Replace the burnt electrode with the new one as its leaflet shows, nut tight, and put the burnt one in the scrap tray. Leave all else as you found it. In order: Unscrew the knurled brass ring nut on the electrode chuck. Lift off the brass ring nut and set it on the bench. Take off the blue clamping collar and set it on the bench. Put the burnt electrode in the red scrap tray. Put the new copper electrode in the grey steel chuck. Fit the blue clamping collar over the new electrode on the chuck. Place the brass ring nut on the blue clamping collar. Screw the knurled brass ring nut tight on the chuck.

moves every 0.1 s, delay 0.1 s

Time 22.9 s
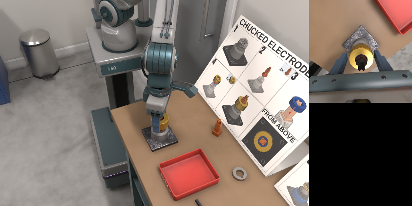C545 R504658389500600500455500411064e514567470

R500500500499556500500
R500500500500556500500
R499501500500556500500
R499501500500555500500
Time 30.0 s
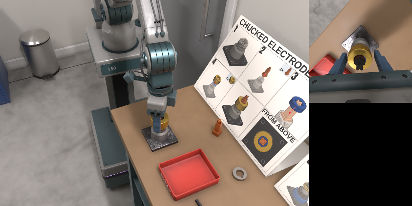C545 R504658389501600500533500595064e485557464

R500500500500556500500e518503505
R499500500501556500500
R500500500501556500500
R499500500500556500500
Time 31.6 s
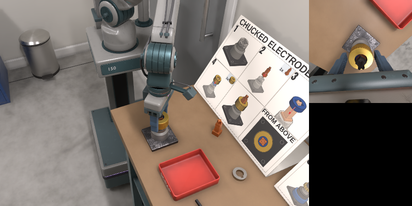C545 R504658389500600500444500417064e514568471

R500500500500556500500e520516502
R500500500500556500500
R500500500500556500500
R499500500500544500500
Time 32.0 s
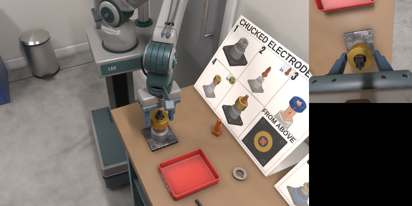C545 R504658389500600500403500475064e520572471

R499501500500522500500
hold
R500500500
R500500500500500501473
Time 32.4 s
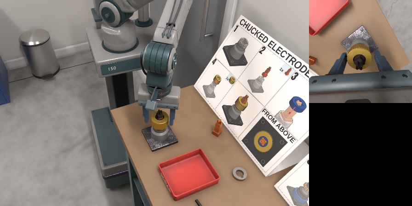C545 R504658389501600500401501515064e523575472

hold
hold
hold
hold
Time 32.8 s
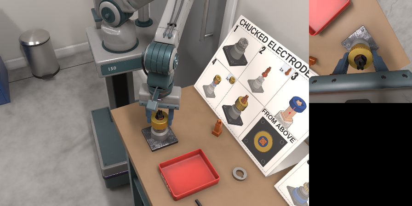C545 R505658389500600500401500515052e523576472

R498499500
hold
R498499500500500500500
hold
R498500500500487500500
R498500500500465500500
R498500500500449500500
R498500500500444500500e485487498
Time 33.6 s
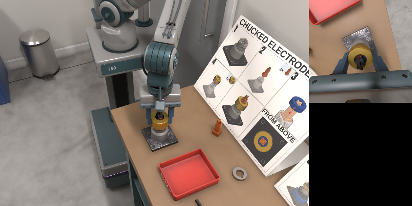C545 R504658389500600500404500473052e520572471

R498500500500443500500
R499500500500443501500
R499500501500442501500
R499500501500442501500
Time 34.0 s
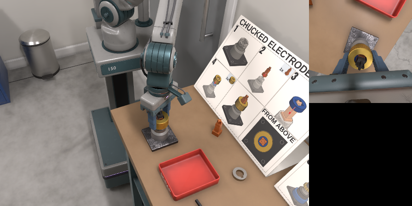C545 R504658389501600500455500411052e512566470

R499500501500442501500
R500500501500443501500
R500500501500443501500e485492498
R500500501500442501500
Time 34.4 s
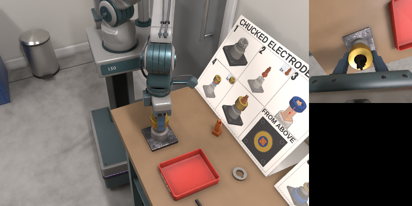C545 R504658388500600500535500406052e505562469

R500500501500442500500
R500500502500443500500
R500500502500443500500
R500500502500442500500
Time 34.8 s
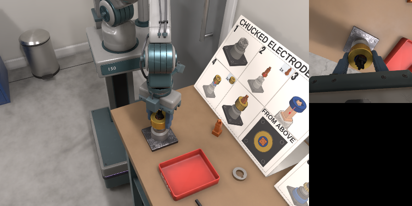C545 R504657388500600500593500462052e497559467

R500500502500442500500e487495497
R500500502500442500500
R500500502500443500500
R499500502500443500500
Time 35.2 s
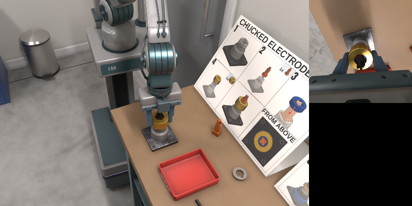C545 R504657388500600500590500543052e491558465

R499500502500442500500
R499500502500442500500
R499500502500443500500
R499499502500443500500
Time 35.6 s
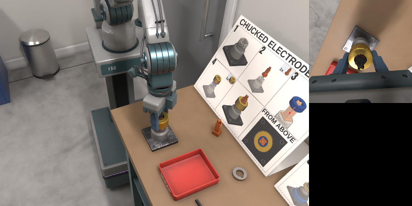C545 R504657388500600500539500592052e486557464

R499499501500442500500
R499499501499442500500e489499498
R499499501499443500500
R499499501499443500500
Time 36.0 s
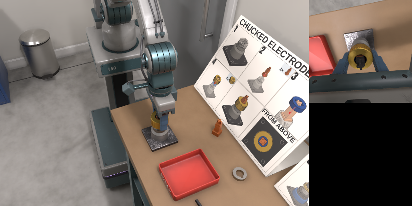C545 R504657388500600501449500586052e480557462

R499499500499443500500
R500499500499443500500
R500499500500443500500
R500499500500443500500
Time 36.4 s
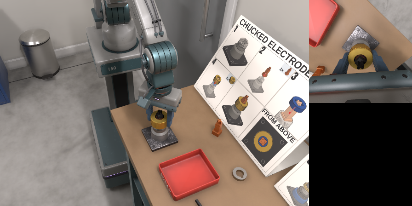C545 R503657389500600500405500530052e475557460

R500498500500456500500
R500496500500478500500
R501496500500494499500
hold
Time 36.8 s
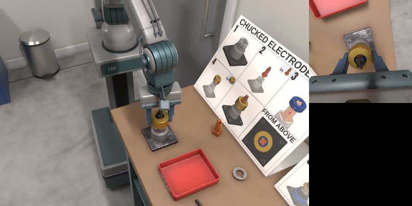C545 R503656388500600500402500480052e470557459

hold
hold
R500491500
R500482500
R500469500
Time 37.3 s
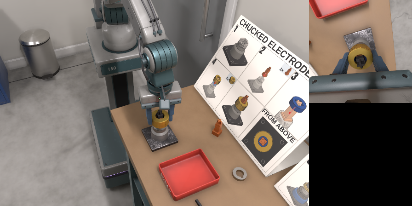C545 R503655388500600500402500480052e470557459

R501462502500502500500
R505464510500514500500
R511472519500527500500
R517484528500539501500
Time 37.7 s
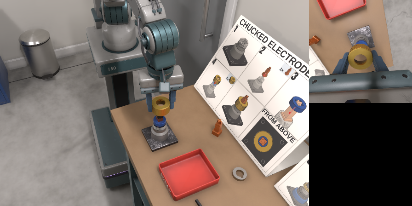C545 R504642390501600500401501488052e469553465

R520494532501546501500
R521499534501549500500
R520502534500550500500
R519512533500547500500
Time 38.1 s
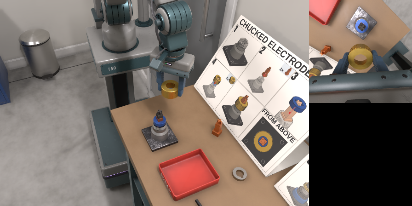C545 R514638404500600500418500557052e475546478

R517524529500542500500
R511537519500529500500
R506545511501516500500e515508490
R502549505501507499500
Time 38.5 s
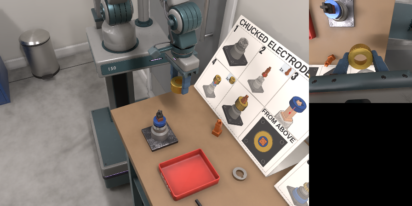C545 R520650415500600500457500590052e481547478

R501547502
R499537501
R499525500
R500512500
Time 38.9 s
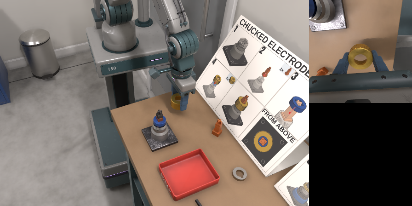C545 R520668415500600501460500592052e485552471

hold
hold
hold
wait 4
R501505500
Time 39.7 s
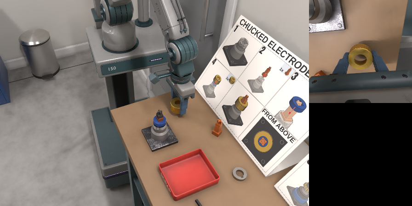C545 R520670415500600500460500592052e485552470

R501510500
R500511500
R500508500
R500504501
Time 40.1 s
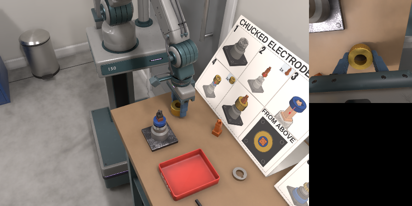C545 R521674415500600500460500592052e486554469

hold
hold
R499500500
hold
hold
